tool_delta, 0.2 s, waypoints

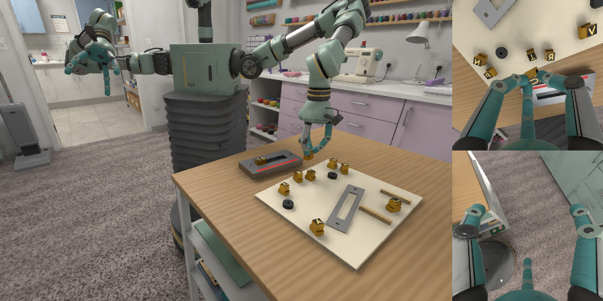R -429 96 767, 8 73 -68, -92 31 22, 142, tips 0 -82 147, 71 41 147, -71 41 147. L 257 286 604, 3 100 -3, -75 0 -66, 9, tips 0 26 146, 6 -2 145, -4 -2 146. Base. Camera 1166, 0 43 90, 100 1 0

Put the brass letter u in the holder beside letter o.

R500500500500500500500 L467514499500500558508t500479490i476513480m524514479
